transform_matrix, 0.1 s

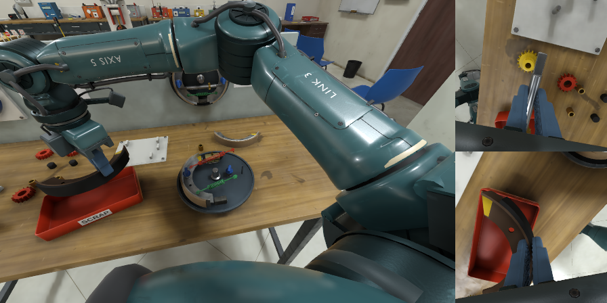R 455 77 151, 0 0 -100, -85 -53 0, 6. L 544 392 154, 0 0 -100, 96 -30 0, 10. Base. Head -29 43. Camera 102 -40 436, 65 -35 -68, -48 -88 0
right matrix: 0.526 -0.850 -0.004 0.455 -0.850 -0.526 -0.001 0.077 -0.002 0.004 -1.000 0.151; gripper: 0.006
left matrix: 0.297 0.955 -0.004 0.544 0.955 -0.297 0.001 0.392 -0.001 -0.004 -1.000 0.154; gripper: 0.010
base: 0.000 0.000 0.000
head: -0.498 0.746

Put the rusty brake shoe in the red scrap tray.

right matrix: 0.395 -0.919 0.000 0.464 -0.919 -0.395 0.007 0.120 -0.007 -0.003 -1.000 0.133; gripper: 0.000
left matrix: 0.296 0.955 -0.004 0.544 0.955 -0.296 -0.001 0.392 -0.002 -0.004 -1.000 0.154; gripper: 0.000
head: -0.496 0.746
